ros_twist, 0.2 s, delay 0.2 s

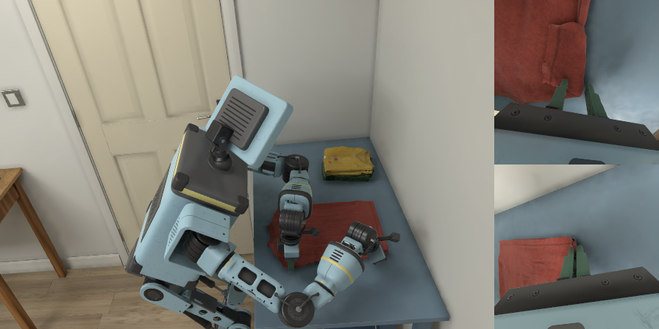R 656 -138 23, 44 36 -82, 16 -93 -32, 2. L 341 -149 21, -5 4 -100, -1 -100 -4, 33. Base. Camera 315 -1152 1157, -7 82 -57, 99 0 -11

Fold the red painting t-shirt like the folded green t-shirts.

right_twist: {linear: {x: 0.000, y: 0.000, z: 0.000}, angular: {x: 0.00, y: 0.00, z: 0.00}}
right_gripper: {position: 0.000}
left_twist: {linear: {x: 0.000, y: 0.001, z: -0.008}, angular: {x: 0.00, y: 0.00, z: 0.00}}
left_gripper: {position: 0.033}
cmd_vel: {linear: {x: 0.000, y: 0.000}, angular: {z: 0.00}}
